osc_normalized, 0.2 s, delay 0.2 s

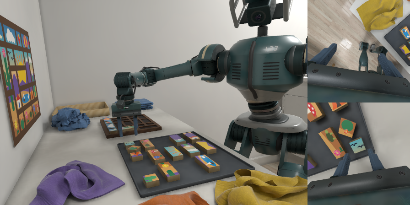R 485 -351 63, 0 0 -100, 77 -64 0, 47. L 394 283 295, 0 0 -100, 0 -100 0, 110. Base. Camera 1042 314 338, -72 -67 -18, -67 74 -6

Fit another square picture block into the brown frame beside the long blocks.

[0.009, 0.011, -0.028, 0.000, -0.011, 0.062, 0.15, 0.000, 0.000, 0.000, 0.000, 0.000, 0.000, -1.00, 0.000, 0.000, 0.000]
